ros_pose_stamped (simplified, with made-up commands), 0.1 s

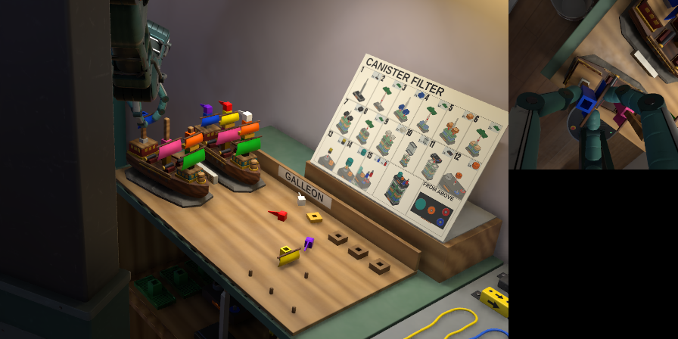R 580 245 973, 14 -8 -99, -27 -96 4, 29, tips 0 -26 153, 19 11 152, -18 10 152. Base. Camera -795 -590 1705, 82 32 -48, 39 -92 6
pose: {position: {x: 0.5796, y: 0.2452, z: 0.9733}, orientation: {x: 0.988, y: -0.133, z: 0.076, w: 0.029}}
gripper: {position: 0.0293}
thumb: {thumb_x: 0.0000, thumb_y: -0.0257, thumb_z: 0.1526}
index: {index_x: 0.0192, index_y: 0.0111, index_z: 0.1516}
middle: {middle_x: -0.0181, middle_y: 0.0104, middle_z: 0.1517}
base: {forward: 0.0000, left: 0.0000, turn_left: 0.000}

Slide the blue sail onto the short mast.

pose: {position: {x: 0.5796, y: 0.2452, z: 0.9582}, orientation: {x: 0.988, y: -0.133, z: 0.077, w: 0.029}}
gripper: {position: 0.0141}
thumb: {thumb_x: 0.0000, thumb_y: -0.0144, thumb_z: 0.1486}
index: {index_x: 0.0173, index_y: 0.0041, index_z: 0.1501}
middle: {middle_x: -0.0131, middle_y: 0.0024, middle_z: 0.1488}
base: {forward: -0.0002, left: 0.0000, turn_left: 0.000}
